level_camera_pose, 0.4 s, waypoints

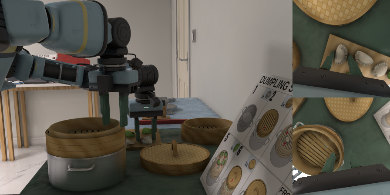R -80 177 778, 1 100 0, 89 -1 -45, 39. L -9 304 1079, -1 100 0, -99 0 -16, 43. Base. Camera 335, 0 15 99, 100 2 0
R480544444501600500589499455039 L498576520499600500401500484043 B500500500

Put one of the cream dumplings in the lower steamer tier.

R473537425500600500589500454057 L498577520500600500401500484030
